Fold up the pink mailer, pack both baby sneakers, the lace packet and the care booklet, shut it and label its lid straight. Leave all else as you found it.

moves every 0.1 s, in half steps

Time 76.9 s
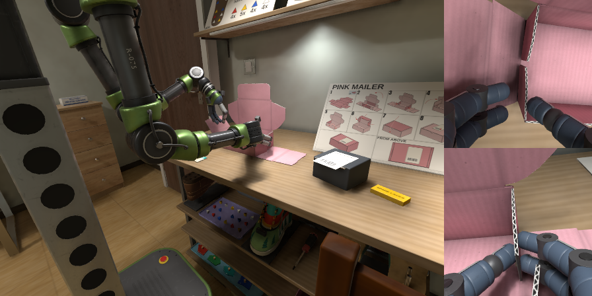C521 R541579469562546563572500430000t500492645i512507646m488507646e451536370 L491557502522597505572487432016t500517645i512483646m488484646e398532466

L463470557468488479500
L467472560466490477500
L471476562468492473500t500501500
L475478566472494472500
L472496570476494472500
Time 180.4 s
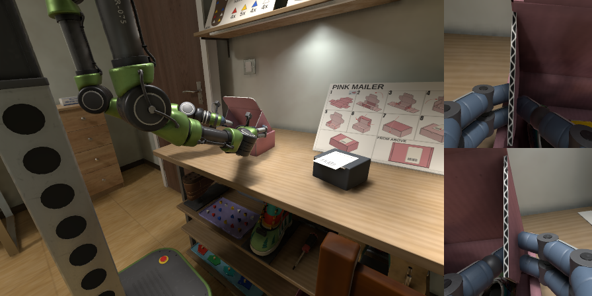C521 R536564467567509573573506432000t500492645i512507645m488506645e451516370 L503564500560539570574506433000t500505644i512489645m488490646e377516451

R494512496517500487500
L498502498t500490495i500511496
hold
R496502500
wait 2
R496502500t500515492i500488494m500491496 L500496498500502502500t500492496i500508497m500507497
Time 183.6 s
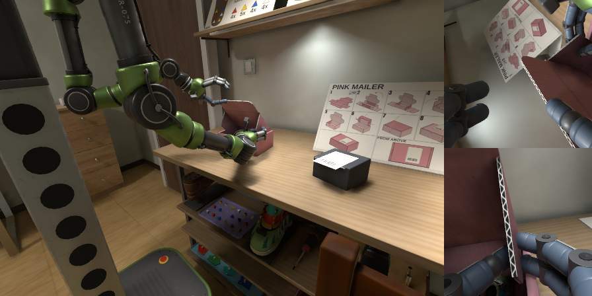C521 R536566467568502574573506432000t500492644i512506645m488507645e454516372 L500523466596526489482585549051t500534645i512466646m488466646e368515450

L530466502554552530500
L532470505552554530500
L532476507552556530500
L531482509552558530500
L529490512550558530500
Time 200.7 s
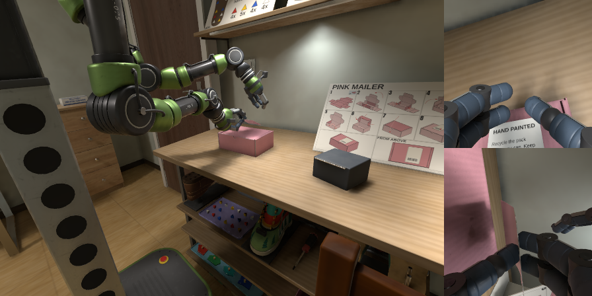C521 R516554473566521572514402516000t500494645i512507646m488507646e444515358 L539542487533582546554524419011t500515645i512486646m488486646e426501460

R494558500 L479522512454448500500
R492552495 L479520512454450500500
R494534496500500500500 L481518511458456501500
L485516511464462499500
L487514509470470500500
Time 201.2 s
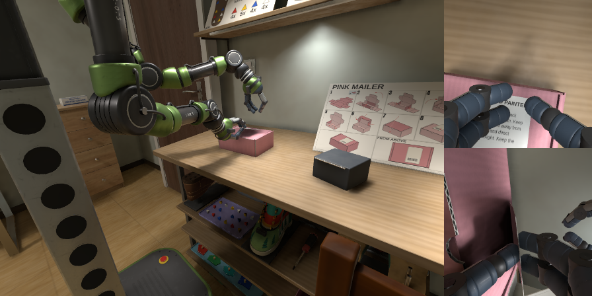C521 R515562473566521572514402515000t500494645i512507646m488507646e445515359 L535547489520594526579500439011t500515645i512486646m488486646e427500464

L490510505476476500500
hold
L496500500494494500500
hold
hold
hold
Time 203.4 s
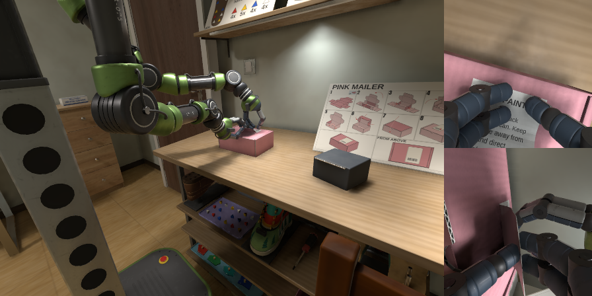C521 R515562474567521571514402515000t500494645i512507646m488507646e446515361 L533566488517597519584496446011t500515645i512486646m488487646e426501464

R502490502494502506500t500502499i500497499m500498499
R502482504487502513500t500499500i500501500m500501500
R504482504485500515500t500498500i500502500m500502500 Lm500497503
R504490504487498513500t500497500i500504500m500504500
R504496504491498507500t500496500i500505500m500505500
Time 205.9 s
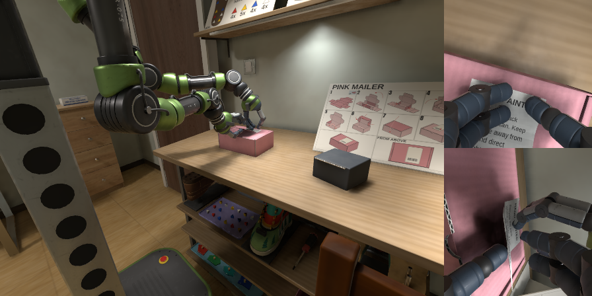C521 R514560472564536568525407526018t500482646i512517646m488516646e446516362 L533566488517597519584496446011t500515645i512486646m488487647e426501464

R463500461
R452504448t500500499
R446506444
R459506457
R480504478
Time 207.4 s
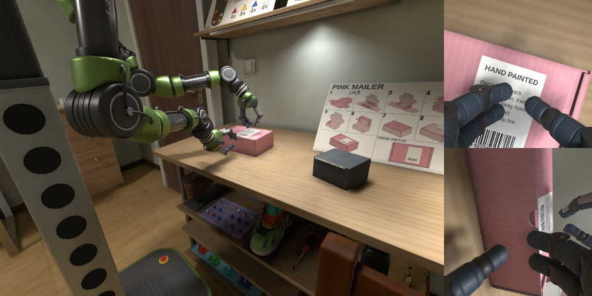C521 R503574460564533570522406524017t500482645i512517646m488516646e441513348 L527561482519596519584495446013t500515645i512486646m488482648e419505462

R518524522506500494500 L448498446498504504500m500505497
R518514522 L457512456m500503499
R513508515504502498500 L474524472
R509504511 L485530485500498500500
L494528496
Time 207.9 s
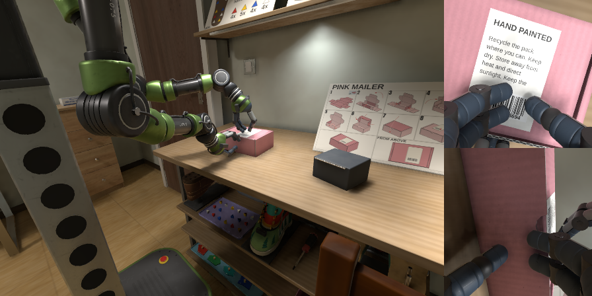C521 R507577464565529570520404521017t500482645i512517646m488517646e443514353 L521564474517597519583496445011t500515645i512486646m488486647e411509458

L496526500
R498498500 L498516500
L498508500
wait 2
L498508498
hold
Lm500499502
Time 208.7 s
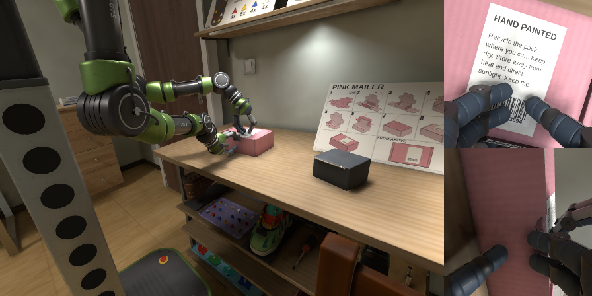C521 R507577464565529570520404521017t500482645i512517646m488517646e443514354 L520566474517597519584496445011t500515645i512486646m488486646e411509458

L498506500
L502496500
L509484507498502502500
L538478525500500500500
L565476543500498498500
L580488553502494494500m500501499
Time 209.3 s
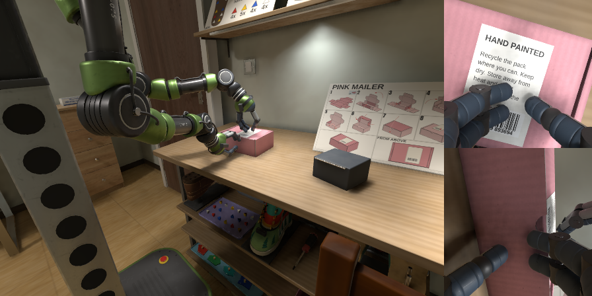C521 R507577464565529570520404521017t500482645i512517646m488517646e443514354 L526564478517597519584496445012t500515645i512486646m488485648e417506460

L578502550505494492500
L551514534504494494500
L523518514502496498500
L491514489500500502500
L470506468498502502500
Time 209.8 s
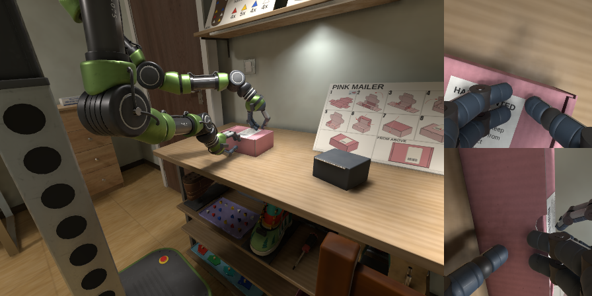C521 R507577464565529570520404521017t500482645i512517646m488517646e443514353 L537566485518596521585495448011t500515645i512486646m488487646e428499463

L452506450498504502500m500499501
L444506441498506502500m500497501
L441506437498508504500
L445502439498508504500
L461492459496506502500m500496502
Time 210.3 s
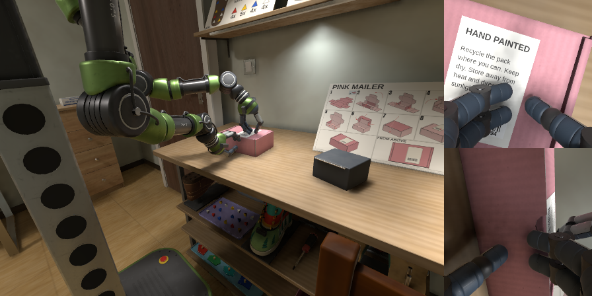C521 R507577464565529570520404521017t500482645i512517646m488517646e443514353 L528566474517597519583496445010t500515645i512486646m488488646e417506458

L481482484m500496502
L498480524498500500500m500498501
L506484553502496500500m500501500
L509490569502494498500
L510492575504492498500
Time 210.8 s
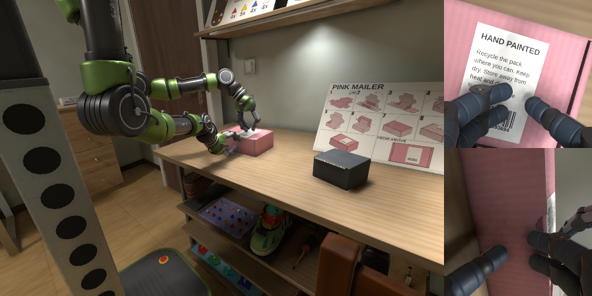C521 R507577464565529570520404521017t500482645i512517646m488517646e443514354 L525563478517597518583495445012t500515645i512486646m488485647e416506460

L518500580504492498500
L526508578504492496500
L522514556
L508518525
L487514491500502500500
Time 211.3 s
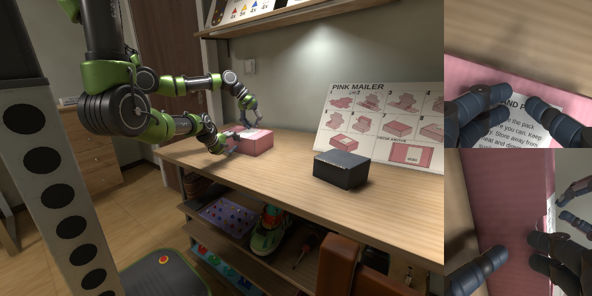C521 R507577464565529570520404521017t500482645i512517646m488517646e443514353 L530565492518596521586495449011t500515645i512486646m488486647e422503465

L470508468498504502500
L454508448498506502500
L445506439498506502500
L441506437498506504500m500497501
L445504439m500496501
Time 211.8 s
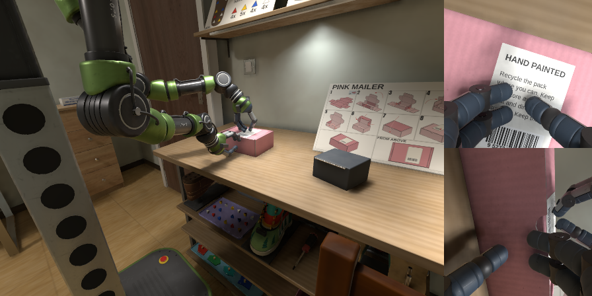C521 R507577464565529570520404521017t500482645i512517646m488517646e443514353 L521566482518597519584495446010t500515645i512486646m488488646e413508460

L461494459
L480480478500498498500m500496501
L496460498m500497501
L500452504m500500501
L502460504500498498500m500501500
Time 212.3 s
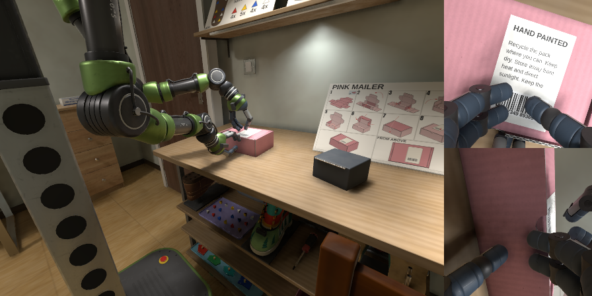C521 R507577464565529570520404521017t500482645i512517646m488517646e443514354 L517561478518597519584495446012t500515645i512486646m488484647e408510458

hold
hold
hold
L498498498
R496496498 L498494500t500505500i500495500m500496500
R491484489500498500500 L492474503t500513500i500487500m500488500
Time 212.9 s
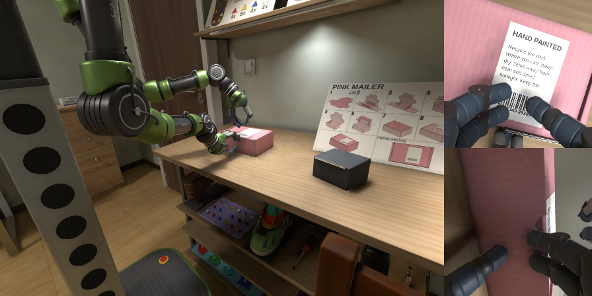C521 R507576464565529570520404521017t500482645i512517646m488517646e443514353 L517558478518596519584495446016t500517645i512484646m488484647e407510458

R486466479500496500500 L483448511500502498500t500518500i500481500m500482500
R483448463 L464424521i500485500
R484434449502498498500 L447412532
R491428433502502496500 L431412541500498500500
R498426426502504494500 L422418548
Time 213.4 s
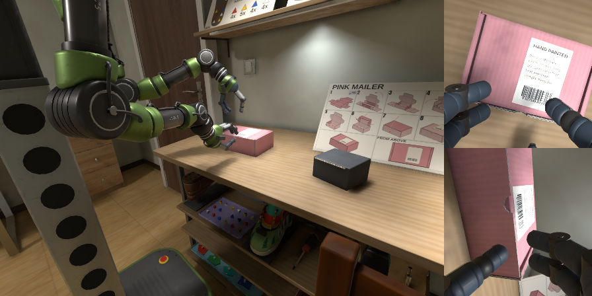C521 R504564454564528571519404521017t500482645i512517646m488517646e438511343 L507541484520596519584493446049t500534645i512467646m488467647e403512459

R508430424502508494500 L420430548502496502500
R512438427500510494500 L424444546502496504500
R515452437498510496500 L437460537
R512464453 L454472528502500504500
R508480471498504498500 L473484516
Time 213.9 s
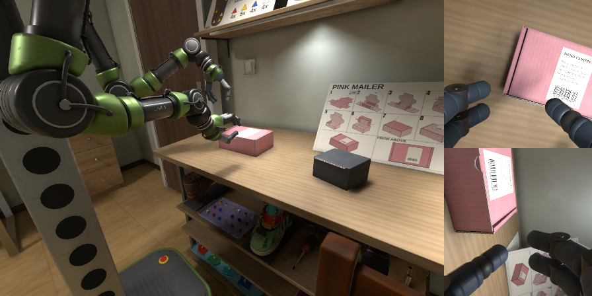C521 R507552440569527568518404520017t500482645i512517646m488517646e428506333 L493531493518596520585495447049t500534645i512467646m488467647e396513460

L487492507
hold
hold
hold
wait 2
R496498500
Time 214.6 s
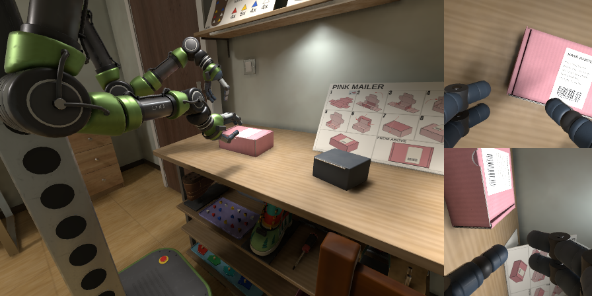C521 R507552439569527567517404520017t500482645i512517646m488517646e427506332 L493530493517596521585496447049t500534645i512467646m488467647e396513460

hold
hold
hold
hold
hold
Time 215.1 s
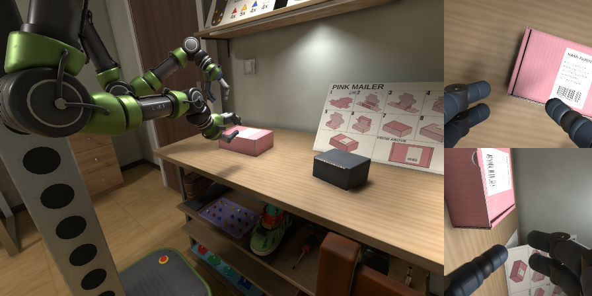C521 R507552439569527567518404520017t500482645i512517646m488517646e427506332 L493530493517596521585496447049t500534645i512467646m488467647e396513460

hold
hold
hold
hold
hold
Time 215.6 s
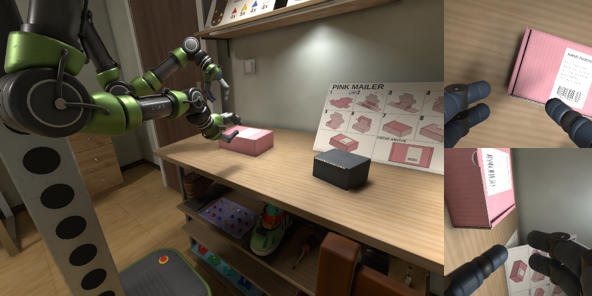C521 R507552439569527567518404520017t500482645i512517646m488517646e427506332 L493530493517596521585496447049t500534645i512467646m488467647e396513460

done
